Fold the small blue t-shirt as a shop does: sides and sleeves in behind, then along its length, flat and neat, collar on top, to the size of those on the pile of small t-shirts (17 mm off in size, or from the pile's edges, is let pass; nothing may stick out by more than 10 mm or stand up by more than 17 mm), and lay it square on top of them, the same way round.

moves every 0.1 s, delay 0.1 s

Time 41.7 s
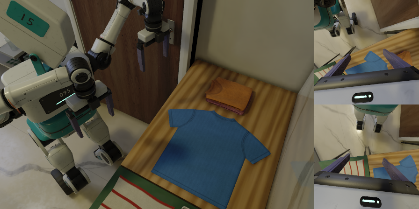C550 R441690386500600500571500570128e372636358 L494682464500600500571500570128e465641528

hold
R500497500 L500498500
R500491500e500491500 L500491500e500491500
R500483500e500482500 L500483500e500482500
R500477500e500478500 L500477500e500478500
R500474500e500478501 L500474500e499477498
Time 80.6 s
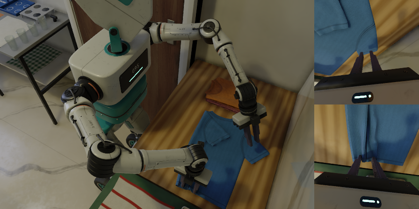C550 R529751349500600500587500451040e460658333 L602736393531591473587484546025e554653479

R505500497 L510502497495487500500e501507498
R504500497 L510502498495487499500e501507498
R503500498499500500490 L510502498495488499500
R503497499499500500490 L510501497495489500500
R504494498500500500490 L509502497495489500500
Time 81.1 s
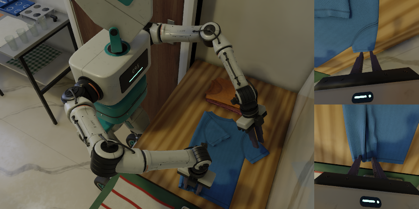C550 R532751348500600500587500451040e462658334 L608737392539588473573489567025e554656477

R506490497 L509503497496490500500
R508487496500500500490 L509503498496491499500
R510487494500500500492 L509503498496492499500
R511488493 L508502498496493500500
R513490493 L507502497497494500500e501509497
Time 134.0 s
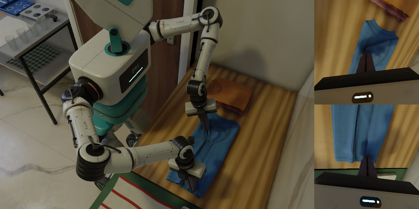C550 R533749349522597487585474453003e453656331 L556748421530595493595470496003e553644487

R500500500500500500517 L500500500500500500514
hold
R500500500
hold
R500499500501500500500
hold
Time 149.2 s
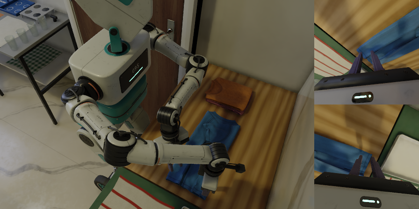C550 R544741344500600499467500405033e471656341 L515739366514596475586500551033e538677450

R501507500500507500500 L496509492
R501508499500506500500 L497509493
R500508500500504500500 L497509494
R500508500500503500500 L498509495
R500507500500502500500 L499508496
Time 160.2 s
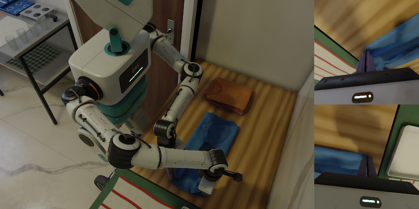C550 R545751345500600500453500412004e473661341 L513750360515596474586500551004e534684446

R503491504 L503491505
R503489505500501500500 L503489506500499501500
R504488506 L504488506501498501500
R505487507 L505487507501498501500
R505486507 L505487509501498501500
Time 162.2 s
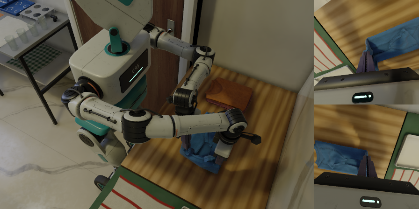C550 R557723366500600500453500412004e483650356 L528723383511599489571500570002e546671459

R509490515 L509490515502494502500
R509490515 L510490515502494502500e507492512
R509490515 L510490515502495502500e506485511
R508491514 L509491514502495502500e506485513
R508493513 L508493514502495502500e505489511
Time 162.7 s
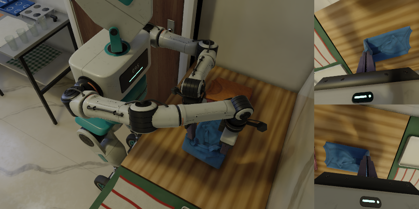C550 R562717374500600500453500412004e488649364 L533717391509599493564500577002e550667465

R508494512 L508494513502496501500e504492509
R507495511 L507494512502497501500e504492510
R505496510 L506495510501497501500e503491508
R504496508 L505497507501497501500e502492507
R504497506 L504498506
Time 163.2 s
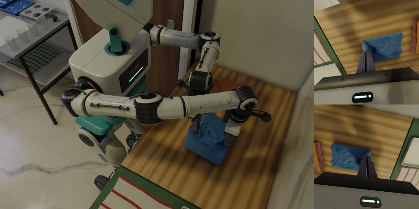C550 R566714380500600500453500412004e492649371 L537713398506600497558499581002e552661471

R503498504 L503498504500498501500
L501499502
hold
R500500500 L500500500
hold
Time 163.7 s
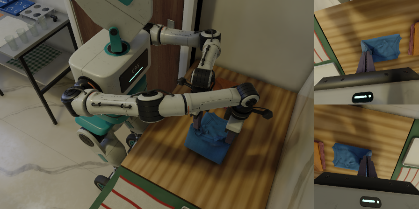C550 R567713382500600500453500412004e493650374 L538713399505600497556499583002e553660472

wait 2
L500500501
R501501502 L501501503
R503503505 L503503505500499500500
R505505508501500499500 L505505507501497501500
R505506509501500498500 L506506509501496501500
R505506509501500498500 L506507510501496501500
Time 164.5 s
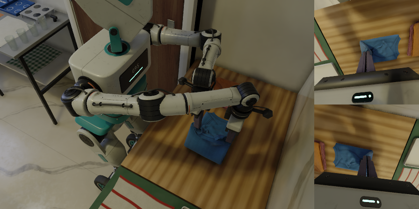C550 R569714384501600500453500412004e494650375 L539714402505600498554499584002e554661474

R506507510502500498500 L506507511501496502500
R506507511502500498500 L507507511501497502500
R506507510501500498500 L507507510501497501500
R506506510501500498500 L506507510501496501500
R506506509501500498500 L506506510501496501500
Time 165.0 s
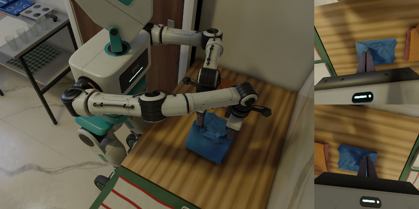C550 R572718390504600503453504412004e495652376 L543718407502600499549499587002e556664480

R504505507501500499500 L505505508501497501500
R503504506501500499500 L503504506500498501500
L501502503
hold
hold
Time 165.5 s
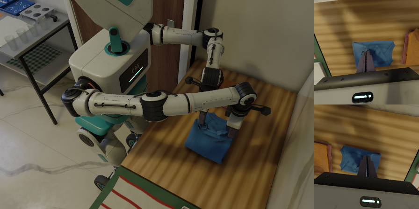C550 R574720393507600504453507412004e495654377 L545720411501600500544500590002e558666484

hold
R500500499
R499500498 L500500499 B500500502
R499500497 L499500498 B500500505
R499500497500501500500 L499500498500501500500 B500500508
R498500496 L499500497 B500500510
R497500494500501500500 L498500495500501500500 B500500512
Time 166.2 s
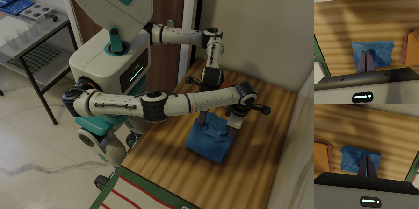C550 R574720394507600504453507412004e496653377 L546720412501600500544500590002e557666484

R496500492500502500500 L496500493500502500500 B500500513
R495500489500503500500 L496500492500502500500 B500500515
R494500488500503500500 L496500490500502500500 B500500517
R494499487500503500500 L495500489500503500500 B500500519
R493499485500503500500 L495500489500503500500 B500500521
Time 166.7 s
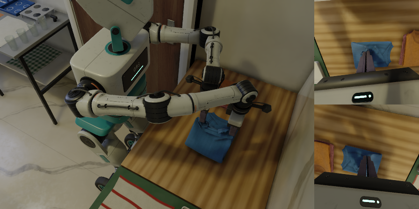C550 R575721396507600505455507411004e498652374 L546720413500600500542500591002e555666486

R492500483500503500500 L495500488500503500500 B500500522
R491501482500504501500 L494500486500504500500e495495486 B500500522
R491500481500504501500 L493500485500505500500 B500500522
R491499480500504500500 L493499484499504500500 B500500523
R491499480500504500500 L493499484499504500500 B500500523
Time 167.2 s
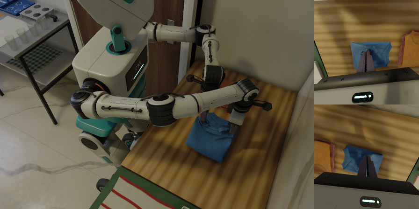C550 R576721398506600504456507410004e501650370 L547720415500600501541499591002e550665488

R490500481500504500500 L493500484500504500500 B500500523
R490501480500505500500e489492482 L493501484500504500500 B500500523
R490500479500505500500 L493500484500504499500 B500500522
R491499480500504501500 L493500485500504499500 B500500521
R491500480500504501500 L493500485500504500500 B500500520
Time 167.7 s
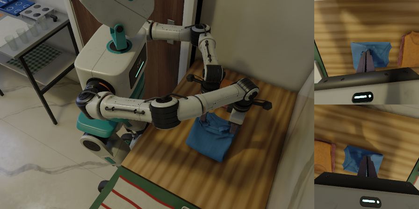C550 R576720399507600504456507410004e504646365 L547720415501600500541499591002e545664489

R491500481500504500500 L494500485499504500500 B500500518
R491500482500504500500 L494500486499504500500 B500500517
R492500483500504500500 L494500487500504500500 B500500515
R493500485500503500500 L495500488500503500500 B500500514
R494500486500503500500 L496500489500503500500 B500500511
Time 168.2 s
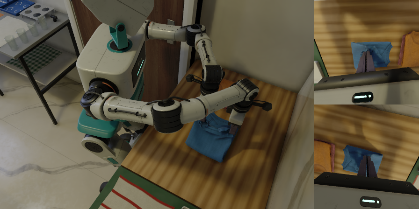C550 R576720397506600504456507411004e505645361 L547720414501600500542500591002e540664488

R494500488 L496500490500503500500 B500500509
R495500489500502500500 L496500492500502500500 B500500507
R496500492500502500500 L497500494 B500500505
R497500494500502501500 L498500495500501500500
R497500495 L498500495500502500500
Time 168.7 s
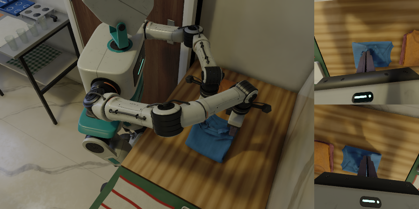C550 R575720396507600504455507411004e505644357 L546720413500600500543500590002e537664486

R498500495500501500500
R499500497 L499499498
hold
L500500500
hold
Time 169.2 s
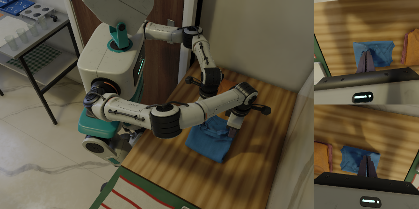C550 R574720394506600504453507412004e504644356 L545720411500600500544500590002e536664485

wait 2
Le500496502
Le498483502
Le496474502
Le493470501
Le491469499
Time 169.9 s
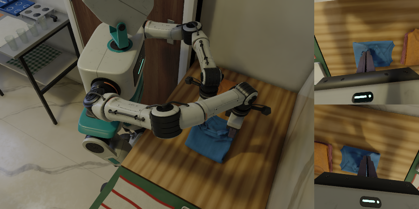C550 R574721394506600504453507412004e504644356 L545720411501600500544499590002e535658485

Le489471498
Le488473496
Le486475494
L500500500e484476493
Le484478492
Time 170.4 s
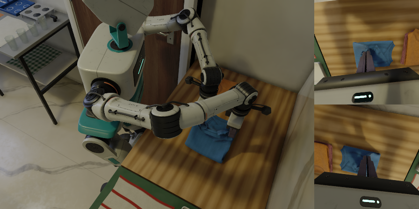C550 R574720394506600504453507412004e504644356 L545720411500600500544500590002e529642484

hold
Le495495498
hold
hold
hold
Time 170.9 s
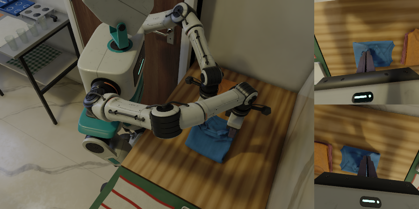C550 R574721394506600504453507412004e504645356 L545720411500600500544500590002e524636481

hold
R501501501 L501501502
R502503503 L502503504500499500500e505503504
R503504505 L503504506500498500500e508505507
R504505507499500501500 L504505507e507505507
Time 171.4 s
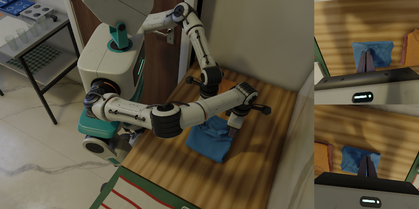C550 R575721394506600504453507412004e504645357 L546721412500600500544500590002e525636482

R505507508 L506507509500498500500
R505508509500500501500 L506508510500498500500
R506508510500500501500 L507508511500497500500
R507509511 L507509512500497500500
R507510512499500501500 L507510512500497500500
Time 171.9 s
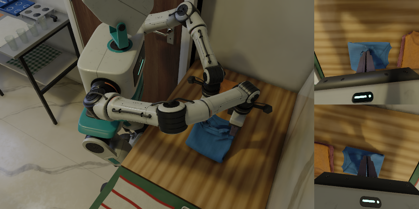C550 R578725399504600503453505412004e508647362 L549725418500600500540500592002e528638487

R506510511 L507510512
R506509511 L506510512501498500500
R507509510499500500500 L507509511501497500500
R506510510 L507510511500497500500
R506510510500500501500 L507510512500497500500
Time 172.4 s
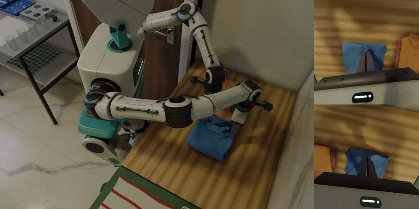C550 R581731405503600502453503412004e513651369 L553730424500600501535499594002e531640491

R506510510 L506510511500498500500
R506510510 L506510510500498500500
R507510510499500500500 L506510511500498500500e502500506
R506510510 L506510511500498500500
R506510510 L506509510500497500500
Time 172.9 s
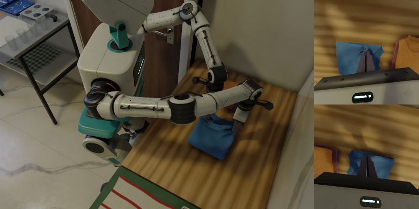C550 R585736411501600501453502412004e517656376 L556736430500600500531500595002e533641495

R506510510500500500500 L506510510500497500500
R506510510 L506510510500498500500
R506510509499500500500 L506510510500498500500
R505509508 L506510509500498500500
R504509508 L505509509500498500500
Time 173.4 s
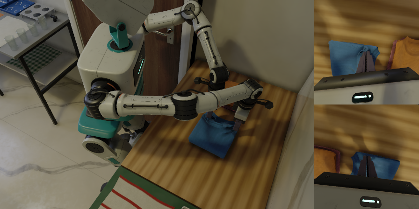C550 R588742416501600500453501412004e520661384 L560742436500600500527500596002e535643499

R505508507500500500500 L504507507
R504507506 L503506505500499500500
R503505504 L502505504e504507505
R502503502 L502504503500499500500e504508506
R501502501 L501502502e502504503
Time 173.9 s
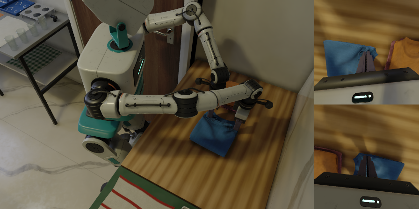C550 R590745419501600500453501412004e521665390 L562745439500600500525500597002e537646502

Le501501501
hold
hold
R501500501500501501516 L501500501500500500518
R501500502 L501500503
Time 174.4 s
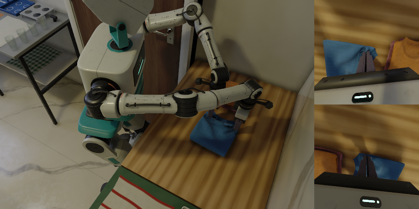C550 R590746419501600500453500412004e522665390 L562746439500600500525500597002e538647503

R501500504 L501500503
R502499503 L501500503
R502500502 L501500503
R501500502 L501499503
R501498502499500500500 L500498502
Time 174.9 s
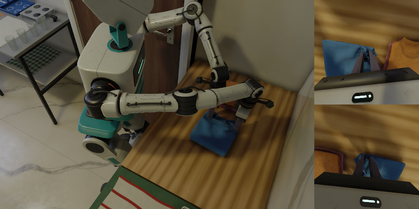C550 R591746421500600500452500412020e522667393 L562746441500600500525500597020e538647504

R501495501 L500496501500501500500
R500493501 L500493501500502500500
R500491501 L500491501500503500500
R500490501 L500490501500504500500
R500490501 L500490500500504500500
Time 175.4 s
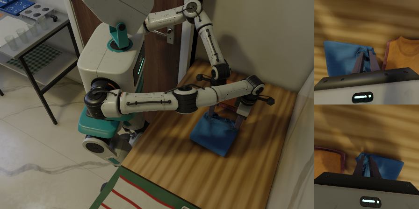C550 R591743422500600499452499412020e522666395 L562743441500600500528500596020e538645506

R500490500 L499490500500505500500
R499490500 L499490500501505500500
R499491500 L499491499501505500500
R498492500500500500510 L498492498500505500510
R498493499 L498493498500506500500
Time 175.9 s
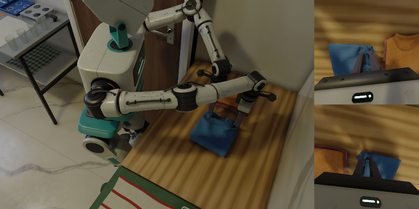C550 R591737422500600499452499412020e522663394 L562737441500600500537499593020e537644507

R498492499500500500520 L498493498500506500520
R498493499 L498493498500506500500
R497494499 L498494498500505500500
R498496498 L498496498500504500500e498496498
R499497499 L498497498500503500500
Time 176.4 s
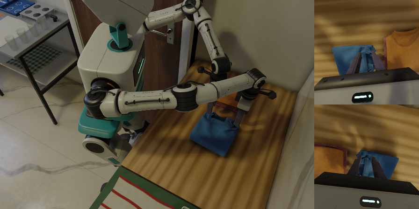C550 R589733421500600499452499412040e521660392 L561733440500600500547500588040e536642507

hold
hold
hold
R499501499500500500508 L500502500500500500512
R499503499500500500514 L500503499500500500524
R499505499 L499504499
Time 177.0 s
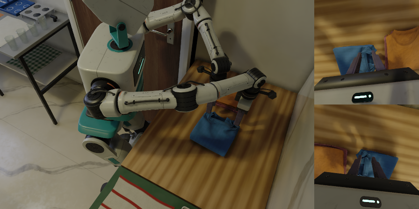C550 R589733421500600499452499412040e521659391 L560733440500600500549500587040e536642506

R499506500 L499506499500500501524
R499507499 L499508499
R499508499 L499508498
R498509499 L499508498
R498509500501499500500 L499509499
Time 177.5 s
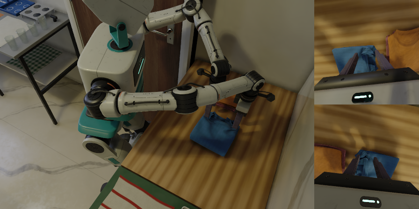C550 R589736421500600499452499412054e521660390 L560736439499600500549500587068e537644505

R499510500 L499510499
R500511499 L499511499500501500500
R500511499 L499511500
R500511500 L499511500
R499512500 L499511499
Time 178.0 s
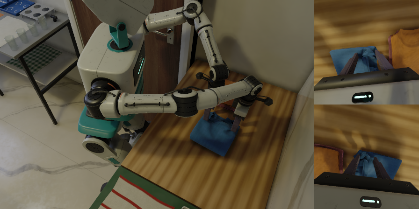C550 R588742420500600500453500412054e521663388 L559742439499600500549500587068e538647504

R500511500 L499511499e500502497
R501508499 L500509500
R500506500500500500493 L500506500500500500490
R500504501 L501503501
R501501501500500500490 L501501501500500500490
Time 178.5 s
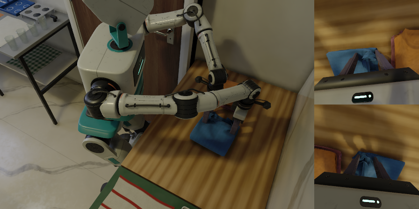C550 R588747420500600500453500412054e521665389 L559747438499600500549500587068e538649503

R501500501500500500492 L501500502500500500490
R501500502500500500490 L500500502500500500490
L500500501500500500490
R501500502500500500490 L501500501500500500490
R501500502500500500490 L501500501500500500490
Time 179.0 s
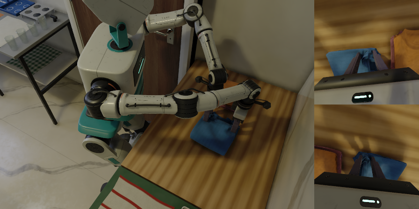C550 R588747421500600500453500412034e522666390 L559747439499600500549500587048e538649504

R501500502500500500494 L501500502500500500490
L501500502500500500490
R500500501500500500494
R501500502 L500500501500500500490
R501500502500500500494 L501500501500500500490
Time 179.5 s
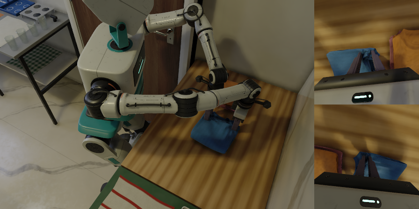C550 R589747422500600500453500412012e522667391 L560747440499600500549500587038e539649504

R500500501500500500494 L501500501500500500490
hold
L500500500500500500490
L500500500500500500490
R501500500500500500490 L500500500500500500490
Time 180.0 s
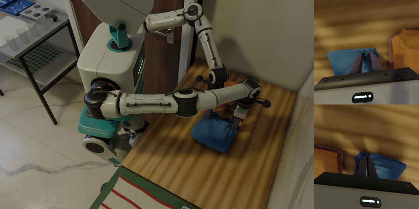C550 R589747422500600500453500412005e522667392 L560747440499600500549500587028e539649505

L500500500500500500490
R500500500 L500500500500500500491
L500500500500500500491
L500500500500500500491
L500500500500500500493
